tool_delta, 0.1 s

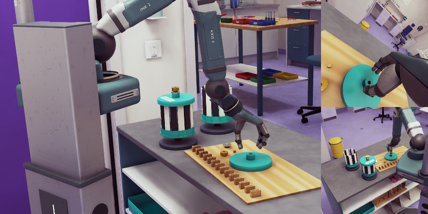R 266 555 1551, -2 100 2, 99 1 13, 47, tips 15 16 124, 21 78 125, 4 78 125. Base. Camera 628, -2 25 97, 100 6 0

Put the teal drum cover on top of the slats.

R494500507499498499501t500500500i500500500m500500500 B500500500
